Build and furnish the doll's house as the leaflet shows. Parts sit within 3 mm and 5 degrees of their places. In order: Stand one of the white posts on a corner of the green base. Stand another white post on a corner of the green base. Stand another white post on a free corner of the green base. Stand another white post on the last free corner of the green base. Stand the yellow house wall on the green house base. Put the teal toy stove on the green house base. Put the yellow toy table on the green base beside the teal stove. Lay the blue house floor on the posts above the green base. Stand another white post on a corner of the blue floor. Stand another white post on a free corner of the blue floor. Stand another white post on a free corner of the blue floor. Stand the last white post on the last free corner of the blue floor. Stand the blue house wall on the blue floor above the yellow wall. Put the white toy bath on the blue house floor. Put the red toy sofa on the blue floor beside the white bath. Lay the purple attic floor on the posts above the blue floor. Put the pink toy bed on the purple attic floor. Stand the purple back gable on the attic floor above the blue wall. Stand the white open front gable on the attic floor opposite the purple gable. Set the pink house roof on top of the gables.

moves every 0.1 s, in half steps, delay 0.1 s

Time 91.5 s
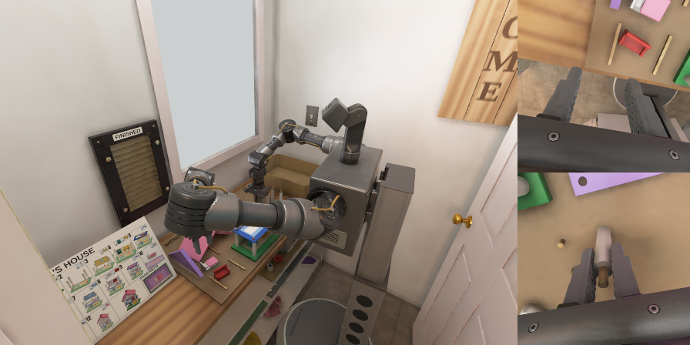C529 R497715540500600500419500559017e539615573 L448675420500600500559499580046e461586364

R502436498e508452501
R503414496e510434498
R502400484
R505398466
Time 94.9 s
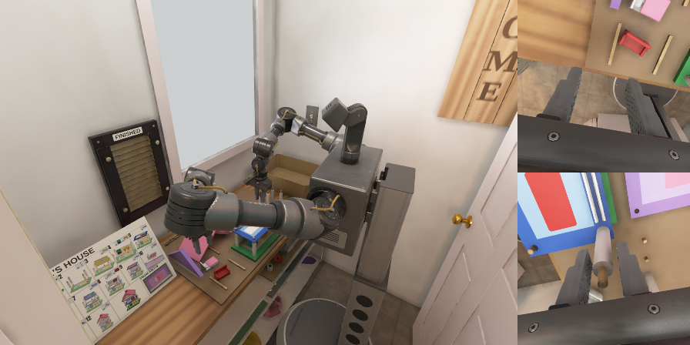C529 R501687514500600500419500559029e534595560 L448675420500600500559499580046e461586364

R502498500
R500486500
R502468502
R510450516
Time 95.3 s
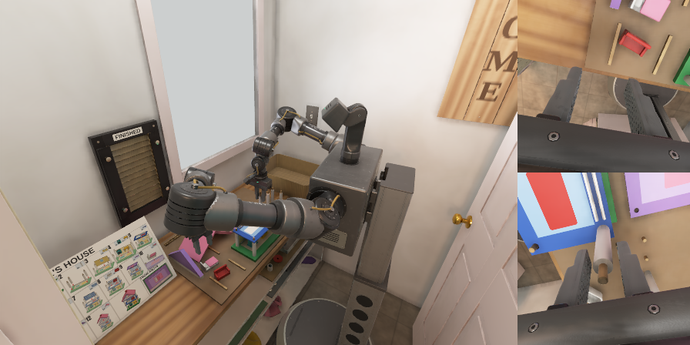C529 R501684514500600500419500559029e535593561 L447675420500600500559499580046e461586364

R522446532500500500503e539448522
R536474556e548468542
R549512576500500500506e554498561
R554538585e556522571
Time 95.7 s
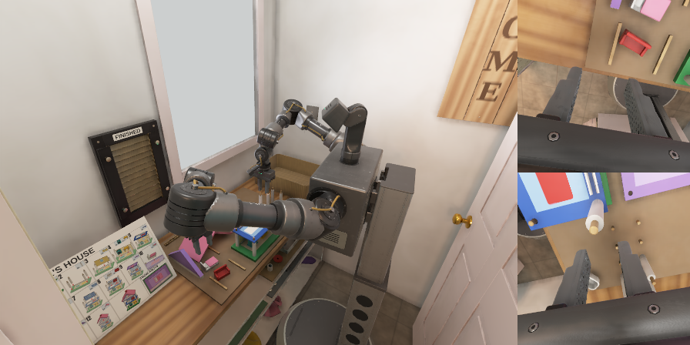C529 R506678522499600500419499559035e541586565 L448675420500600501559499580046e461586364

R552544587
R550542582
R553542581
R555542581
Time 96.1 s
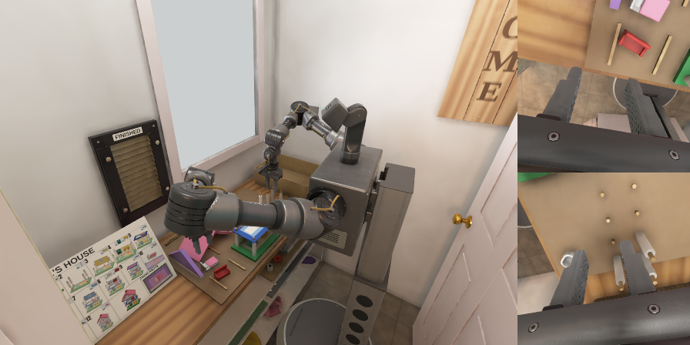C529 R517687540499600500419500559035e553592580 L447675421500600500559499580046e461586364

R552542583e569530553
R549542578e566528544
R544538569e561526537
R533532551
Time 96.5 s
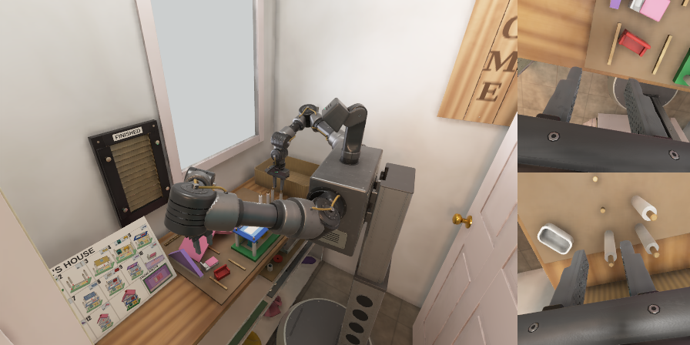C529 R529697558499600500419500559035e571600593 L448675421500600500559499580046e461586364

R520524531
R508514515
hold
hold
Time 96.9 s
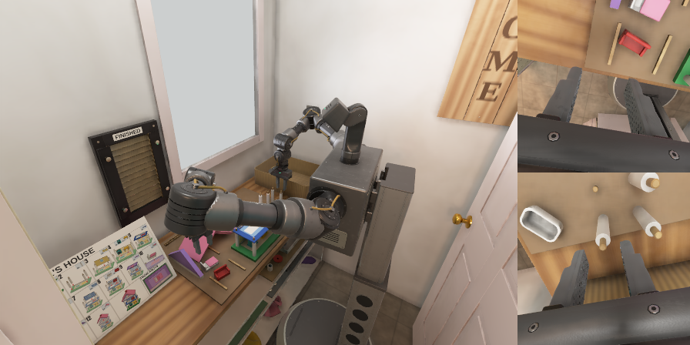C529 R531700562500600500419500559035e575603595 L448675420500600500559499581046e461586364

hold
hold
R502510498
R502524498
R500542498
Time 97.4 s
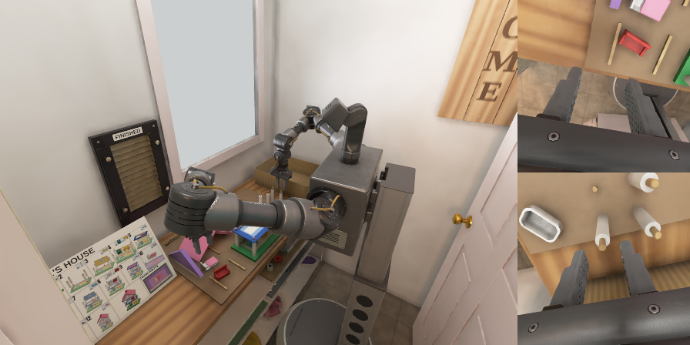C529 R532701562500600500419500559035e574605595 L448675420500600500559499580046e461586364

R500554498
R500554498
R500542500500500500500
R500530500
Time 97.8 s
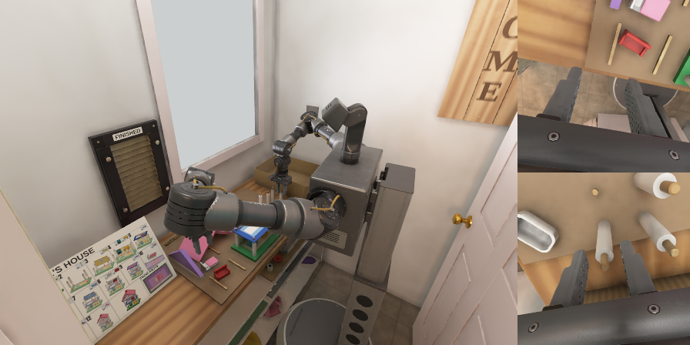C529 R531711562500600500419500559035e572612595 L448675421500600500559500580046e461586364

R500520500
R500510500
hold
hold
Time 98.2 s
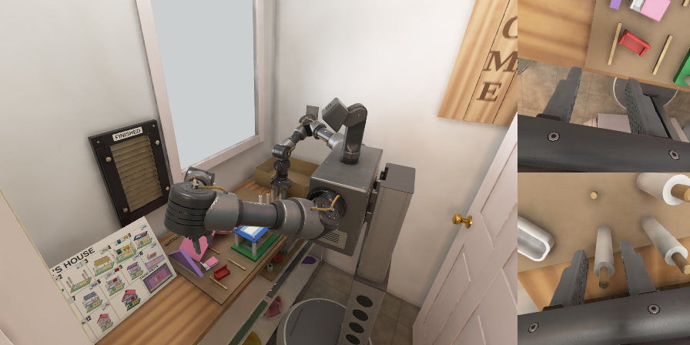C529 R531715562500600500419500559035e571614595 L448675420500600500559499580046e461586364

R502500498500500500474
hold
R500500500
hold
